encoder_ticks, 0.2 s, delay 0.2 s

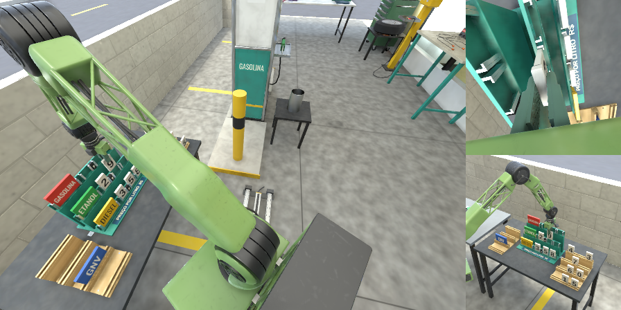R joints -7 51 98 1 30 -112, 894 105 211, 0 1 -100, -88 -48 -1, 12. Torso joints 815. Base. Camera -8 136 966, 44 -50 -75, -75 -66 0
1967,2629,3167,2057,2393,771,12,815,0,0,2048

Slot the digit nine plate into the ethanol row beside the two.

1967,2631,3168,2059,2391,769,7,815,0,0,2048
